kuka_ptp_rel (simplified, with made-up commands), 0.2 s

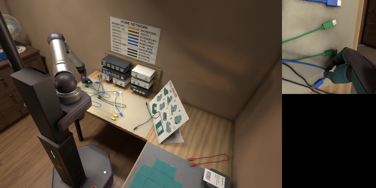R joints -52 71 -21 83 -138 -16 49, 535 281 35, 66 -35 -66, -41 58 -71, 0, tips 15 41 125, 16 53 126, 6 45 63, -10 43 56, -22 42 51. Torso joints 782. Base. Camera -411 -650 997, 71 29 -64, 45 -89 9

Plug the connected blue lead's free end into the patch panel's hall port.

PTP_REL {A1 -0.04, A2 0.06, A3 -0.02, A4 -0.04, A5 0.08, A6 0.01, A7 -0.02}
